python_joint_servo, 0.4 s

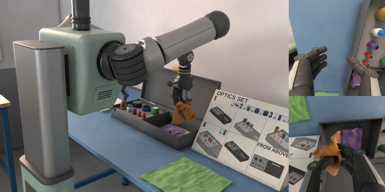R joints 112 19 -115 97 -70 19 80, 536 -85 185, -1 0 -100, 6 100 0, 0, tips 0 -6 143, 23 6 145, 0 12 147, -23 5 145. L joints 111 48 -118 133 -72 2 -11, 388 218 136, 0 0 -100, 100 -6 0, 52, tips 0 36 145, 23 -34 147, 0 -34 147, -23 -34 147. Torso joints 795. Base. Camera -527 -917 647, 67 68 -30, 72 -69 2
right.servo_j([1.959, 0.331, -2.016, 1.691, -1.216, 0.330, 1.393])
right.gripper.move(0.000)
right.move_thumb(0.000, -0.006, 0.143)
right.move_index(0.023, 0.006, 0.145)
right.move_middle(0.000, 0.012, 0.147)
right.move_ring(-0.023, 0.005, 0.145)
left.servo_j([1.929, 0.840, -2.061, 2.324, -1.250, 0.026, -0.199])
left.gripper.move(0.052)
left.move_thumb(0.000, 0.036, 0.145)
left.move_index(0.023, -0.034, 0.147)
left.move_middle(0.000, -0.034, 0.147)
left.move_ring(-0.023, -0.034, 0.147)
torso.move(0.795)
base.move(0.000, 0.000, 0.000)

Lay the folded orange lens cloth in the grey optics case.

right.servo_j([1.907, 0.309, -2.036, 1.643, -1.189, 0.294, 1.372])
right.move_thumb(0.000, 0.000, 0.140)
right.move_index(0.023, 0.004, 0.145)
right.move_middle(0.000, 0.003, 0.144)
right.move_ring(-0.023, 0.003, 0.144)
left.gripper.move(0.053)
left.move_index(0.023, -0.035, 0.147)
